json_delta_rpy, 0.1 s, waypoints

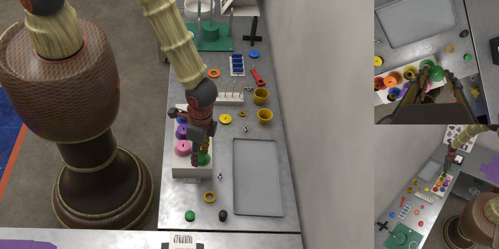R 496 -331 141, -1 0 -100, -31 -95 0, 45. Camera 474 -974 1093, -1 62 -78, 100 1 0

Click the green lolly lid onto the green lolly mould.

{"arm": {"position": {"x": 9.4, "y": 22.6, "z": -1.0}, "rotation": {"roll": 0.1, "pitch": -0.3, "yaw": -17.6}, "grip": 0.28}}
